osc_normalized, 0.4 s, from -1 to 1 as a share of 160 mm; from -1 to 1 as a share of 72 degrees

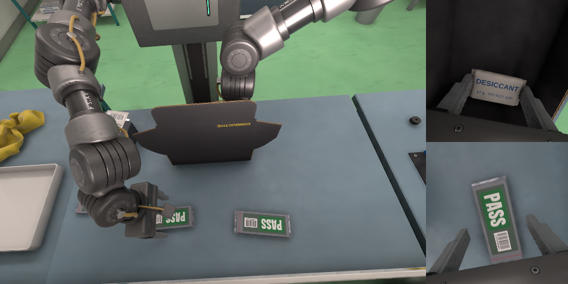R 694 -80 48, 0 22 -97, 100 2 0, 84. L 449 133 54, 0 0 -100, -100 0 0, 68. Base. Camera 793 77 614, -48 -2 -88, 5 100 -5

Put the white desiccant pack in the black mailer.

[0.002, 0.002, -0.159, 0.000, 0.000, 0.000, 0.02, -0.004, 0.000, -0.177, 0.000, 0.003, 0.000, -0.54, 0.000, 0.000, 0.000]
